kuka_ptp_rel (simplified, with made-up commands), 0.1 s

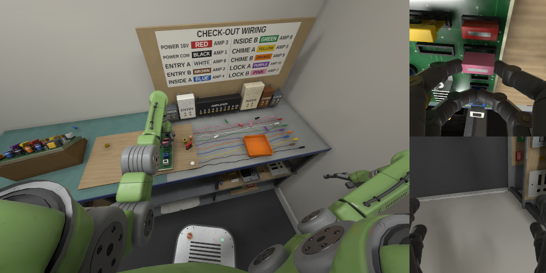R joints 56 -16 90 41 65 -153 -3, 319 -543 126, 0 0 -100, 98 20 0, 126, tips 18 -74 147, 18 74 147, -18 74 147, -18 -74 147. L joints 7 17 68 11 59 -150 158, 532 267 76, -29 1 -96, 24 -97 -8, 30, tips 18 23 147, 18 -23 147, -18 -7 142, -18 6 142. Torso joints 730. Base. Camera 109 6 710, 61 5 -79, 9 -100 0

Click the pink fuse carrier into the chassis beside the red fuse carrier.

L: PTP_REL {A1 0.04, A2 0.33, A3 -0.47, A4 0.00, A5 -0.15, A6 0.24, A7 0.03}
L: GRIP(15.4)
